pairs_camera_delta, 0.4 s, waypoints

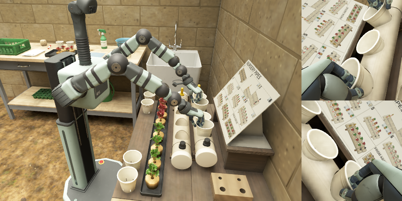R 235 121 1042, 20 86 46, 98 -18 -8, 2, tips 13 27 104, 17 42 105, 3 41 104, -11 42 103. L 266 7 1242, 9 89 45, -79 -21 57, 3, tips 13 -27 105, 18 -42 106, 4 -44 104, -10 -46 102. Base. Camera 796, 0 -87 -50

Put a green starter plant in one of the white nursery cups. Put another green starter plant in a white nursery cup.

R: position x=-53 y=+3 z=-57 rotation rx=+0.0 ry=-6.9 rz=-1.0 grip=+33 thumb thumb_x=+0 thumb_y=-14 thumb_z=+0 index index_x=+0 index_y=+21 index_z=-1 middle middle_x=+0 middle_y=+21 middle_z=+1 ring ring_x=+0 ring_y=+17 ring_z=+0 | L: position x=-53 y=-1 z=-41 rotation rx=+1.1 ry=+6.9 rz=+4.9 grip=+28 thumb thumb_x=+0 thumb_y=+12 thumb_z=-1 index index_x=+0 index_y=-19 index_z=-1 middle middle_x=+0 middle_y=-17 middle_z=+1 ring ring_x=+0 ring_y=-14 ring_z=+0 | base forward=+0 left=+0 turn_left=+0.0
